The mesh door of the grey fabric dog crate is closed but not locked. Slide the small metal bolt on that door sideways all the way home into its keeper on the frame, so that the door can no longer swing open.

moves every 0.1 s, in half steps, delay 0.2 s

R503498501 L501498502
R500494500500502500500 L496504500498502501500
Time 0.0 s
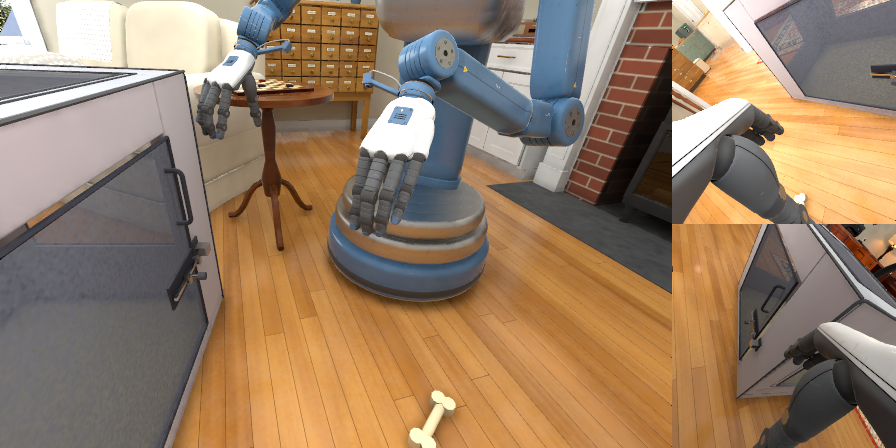C530 R432558484500600500454500411136t521485675i530648677m506649678r482650673l460647646e437479621 L522569391500600501546499589136t521515675i530352677m506351678r482350673l460353646e634542459

R498488501499508498500 L487512500497506504500
R493480504498516496500 L472528499496514505500
R490472507498524492500 L454544500495522507500
R487464505500530491500 L443558499492526511500
R487460500500532491500 L435562501491528514500
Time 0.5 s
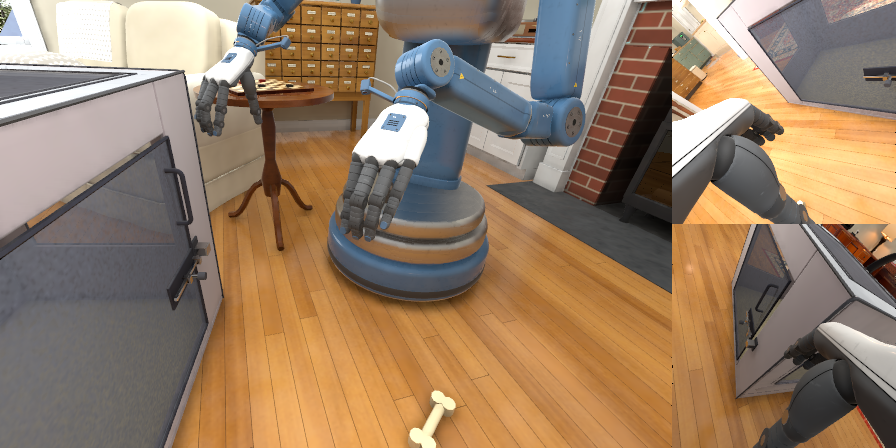C530 R431555485503600499445501416136t521485675i530648677m506649678r482650673l460647646e440481622 L516575390498600498554503584136t521515675i530352677m506351678r482350673l460353646e635541458

R485458497498534492500 L434564499491530514500
R486460496499534489500 L432562500491530514500
R485458492499534489500e496528475 L434564499490530515500
R483458489500534491500e486526466 L434564499491530516500
R483458486500534491500 L434564499491530516500
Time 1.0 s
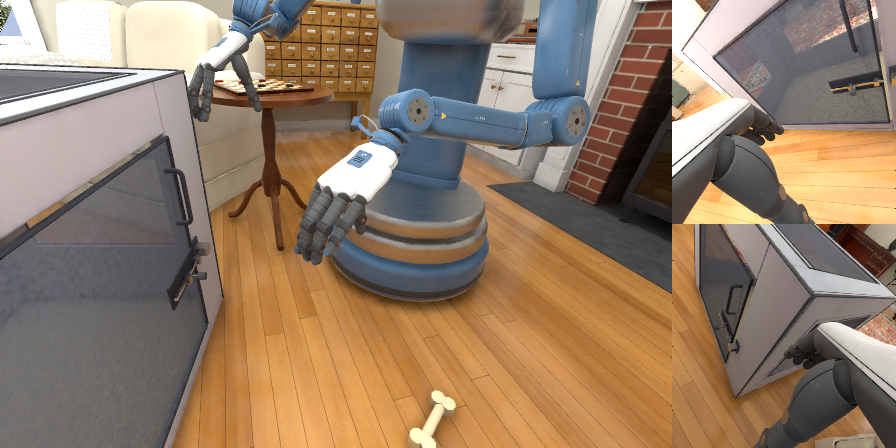C530 R427545484512599495423506436136t521484675i530648677m506649678r482650673l460647646e444489619 L498591390488599494573513567136t521515675i530351677m506351678r482350673l460353646e632540452

R484458484499534489500 L434562499492530515500
R484460484499534489500 L434564499491530514500
R483460482500534491500 L433562498490530515500
R485460481500532491500 L432562500492528515500
R484458479498532492500 L434562499492528515500
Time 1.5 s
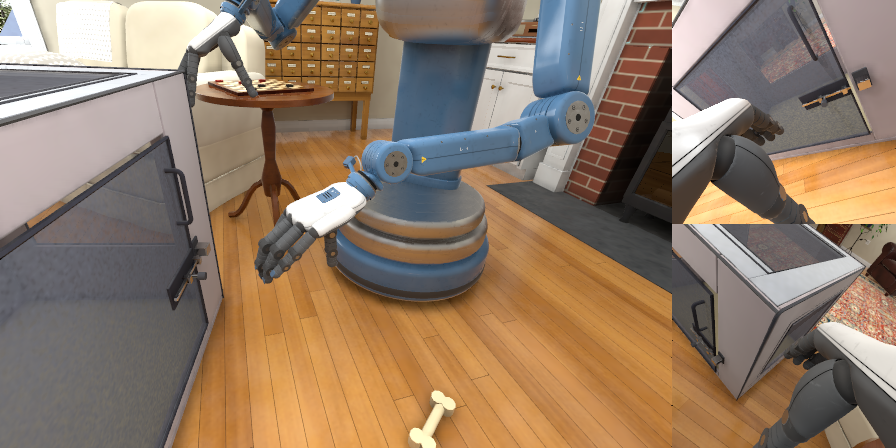C530 R423536480518598488408513462136t521484675i530648677m506649678r482650673l460647646e441497609 L480608390476597491586526543136t521516675i530351677m506351678r482350673l460353646e625536440

R485462481498530492500 L439556497493526513500
R486466483498526492500e475514450 L448548496493524513500
R491474487499520494500 L461534496496518509500
R495482491500512496500 L478522496498512505500
R500490496501506497500 L487506498500506504500
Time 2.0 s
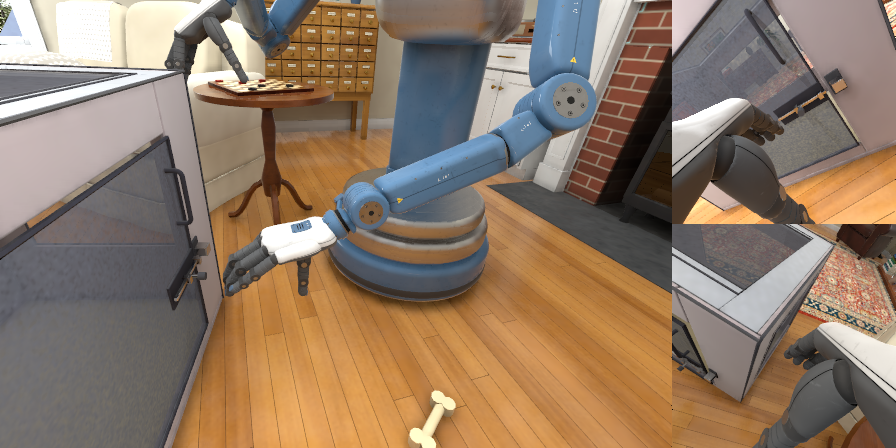C530 R419528475522596482403519485136t521484675i530648677m506649678r482650673l460647646e437502599 L466622390465593491591536523136t521516675i530351677m506351678r482350673l460353646e612528426

L497500499
hold
L500496500500500500500
L500496500
hold
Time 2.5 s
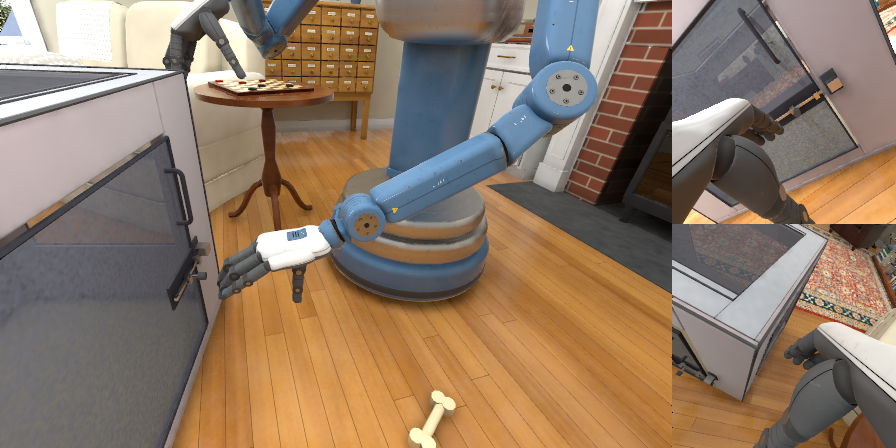C530 R419526474522596481403521489136t521484675i530648677m506649678r482650673l460647646e435503595 L464624389463593492591538520136t521516675i530351677m506351678r482350673l460353646e606523419

hold
R503496501 L501496502
R503494501 L504494503
hold
R503496501
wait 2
